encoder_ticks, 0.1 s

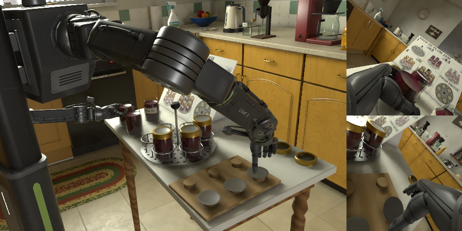R joints 90 103 -128 97 119 -20 -48, 342 -526 64, 1 0 -100, 97 25 1, 75, tips 12 -5 105, 17 80 107, 4 84 105, -10 84 102, -23 83 89. L joints -24 21 -14 108 -58 10 152, 402 104 57, 40 -90 -17, -91 -41 0, 77, tips 13 5 104, 18 -84 106, 3 -86 105, -10 -86 102, -24 -86 87. Torso joints 728. Base. Camera -354 -848 532, 68 62 -39, 65 -75 -7
3075,3221,592,3150,3402,1821,1504,75,12,-5,105,17,80,107,4,84,105,-10,84,102,-23,83,89,1770,2282,1889,3272,1394,2159,3783,77,13,5,104,18,-84,106,3,-86,105,-10,-86,102,-24,-86,87,728,0,0,2048

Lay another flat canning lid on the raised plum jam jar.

3122,3168,471,3102,3579,1882,1343,75,12,-6,105,18,84,105,3,84,105,-10,84,102,-23,83,88,1770,2279,1890,3270,1393,2162,3780,75,12,6,104,18,-87,105,3,-81,105,-10,-82,102,-24,-82,89,729,0,0,2048
